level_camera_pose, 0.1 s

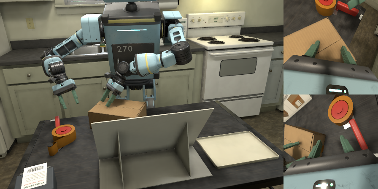R -388 480 1037, 37 81 -46, -93 33 -16, 60. L -213 492 1078, -55 78 -30, -49 0 87, 70. Base. Camera 1362, -1 39 92, 100 3 0
R403620509537581454407533484060 L447623520445578470451500587070 B500500500

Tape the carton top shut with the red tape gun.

R393621506530576443405516472060 L447625519446579470451500587070
